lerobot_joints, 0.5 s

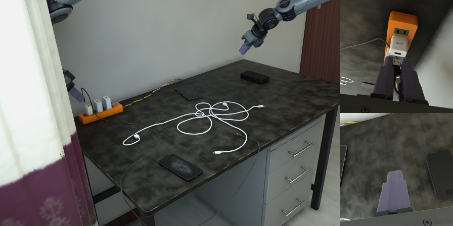R joints 14 65 -58 118 -10 -38 -108, 430 -248 935, 60 21 -77, 30 -95 -3, 0. L joints 25 63 -48 55 -62 24 -5, 385 519 865, 15 -51 -85, 96 29 -1, 14. Torso joints 571. Base. Camera -894 501 1380, 86 -24 -45, -30 -95 -7
{"right_j1.pos": 13.7, "right_j2.pos": 64.8, "right_j3.pos": -57.9, "right_j4.pos": 117.6, "right_j5.pos": -10.1, "right_j6.pos": -38.0, "right_j7.pos": -108.3, "right_grip.pos": 0, "left_j1.pos": 24.7, "left_j2.pos": 63.5, "left_j3.pos": -48.2, "left_j4.pos": 54.7, "left_j5.pos": -62.4, "left_j6.pos": 23.9, "left_j7.pos": -4.7, "left_grip.pos": 15, "t1.pos": 571.1, "forward.pos": 0.0, "left.pos": 0.0, "turn_left.pos": 0.0}

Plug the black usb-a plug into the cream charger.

{"right_j1.pos": 13.7, "right_j2.pos": 64.9, "right_j3.pos": -58.4, "right_j4.pos": 118.0, "right_j5.pos": -9.0, "right_j6.pos": -38.2, "right_j7.pos": -111.3, "right_grip.pos": 0, "left_j1.pos": 24.7, "left_j2.pos": 62.8, "left_j3.pos": -48.6, "left_j4.pos": 54.0, "left_j5.pos": -61.8, "left_j6.pos": 23.4, "left_j7.pos": -5.0, "left_grip.pos": 0, "t1.pos": 571.1, "forward.pos": 0.0, "left.pos": -0.2, "turn_left.pos": 0.0}
